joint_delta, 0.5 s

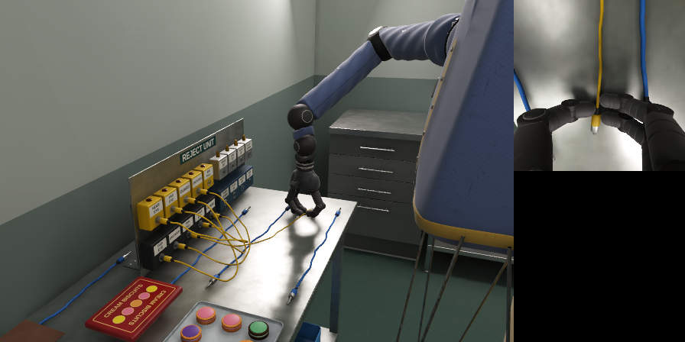R joints 87 62 -122 117 -61 -17 159, 549 -417 2, -1 -2 -100, 95 -30 -1, 7, tips 0 -18 158, 15 9 159, -15 14 160. Torso joints 860. Base. Camera 150 938 689, 37 -86 -35, -92 -39 -2

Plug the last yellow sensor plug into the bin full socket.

R499499499499500500500498t500501500i500498501m500499500 B500500500
